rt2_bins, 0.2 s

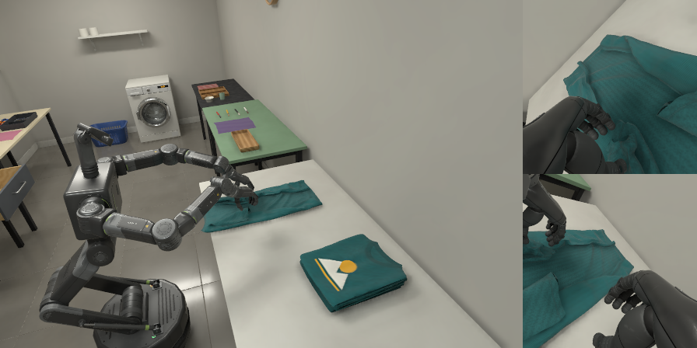R 677 -166 947, 11 6 -99, 90 41 12, 43, tips 15 18 124, 21 76 125, 4 76 125, -13 77 121, -28 78 109. L 719 68 856, 0 0 -100, -98 20 0, 43, tips 15 -18 124, 21 -76 125, 4 -76 125, -13 -77 122, -27 -79 109. Base. Camera 447 -1376 1817, 22 84 -50, 95 -29 -7

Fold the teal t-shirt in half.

0 133 144 118 124 135 114 139 128 128 128 128 128 128 128 128 128 128 128 128 128 128 128 126 134 141 128 128 128 138 128 128 128 128 128 128 128 128 128 128 128 128 128 128 128 128 128 128
